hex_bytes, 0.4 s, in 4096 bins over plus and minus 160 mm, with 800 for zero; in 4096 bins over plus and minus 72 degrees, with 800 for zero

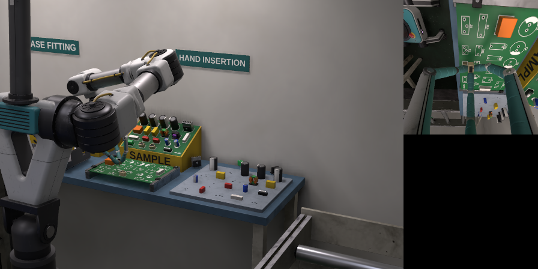R -285 726 2012, 32 94 -14, 78 -17 60, 8, tips 0 -11 199, 10 5 198, -7 4 198. Base. Camera 1604, 0 30 95, 100 0 0

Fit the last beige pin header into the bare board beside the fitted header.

8577918777EB7F8800FFF800800800800800800800800800800800800
